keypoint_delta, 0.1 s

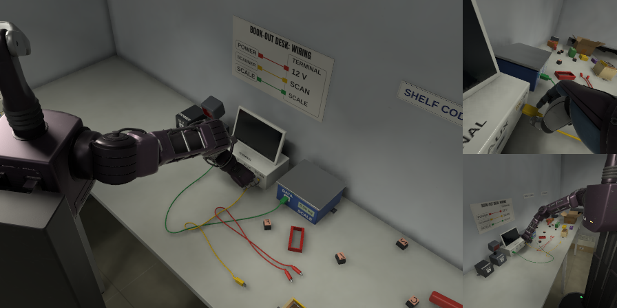R 89 1092 1045, 36 88 31, 69 -3 -72, 9, tips 11 26 104, 13 57 105, 5 38 53, -8 36 47, -19 35 43. Base. Camera 1139, 1 68 74, 100 -1 0

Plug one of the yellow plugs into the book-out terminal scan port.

R499500491490499507497501502t500498500i500500500m500500501r500500500l500499501 B500500500
